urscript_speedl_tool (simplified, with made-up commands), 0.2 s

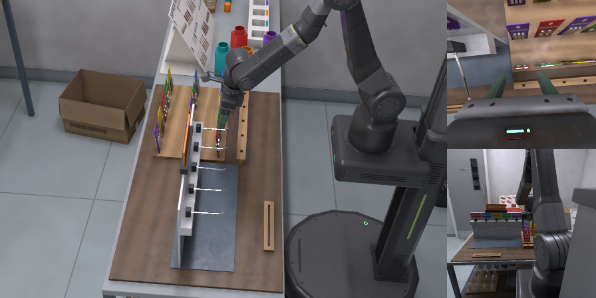R 47 1208 1446, -19 98 1, 6 0 100, 67. Base. Camera 1375, 3 68 73, 100 -4 0

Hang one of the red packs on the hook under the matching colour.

speedl(in_tool([-0.010, 0.002, 0.016, 0.00, 0.00, 0.00]), a=5)
rq_move(99)
set_base([0.000, 0.000, 0.00])
